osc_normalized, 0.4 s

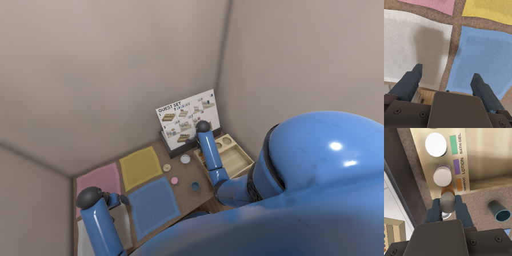R 454 -305 150, 0 0 -100, -100 -1 0, 27. L 377 237 147, 0 0 -100, 1 -100 0, 94. Base. Camera 97 -37 911, 55 -31 -78, -49 -87 0

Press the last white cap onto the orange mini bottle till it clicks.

[-0.006, -0.002, -0.059, 0.000, 0.000, 0.000, 1.00, 0.000, 0.000, 0.000, 0.000, 0.000, 0.000, -1.00, 0.000, 0.000, 0.000]
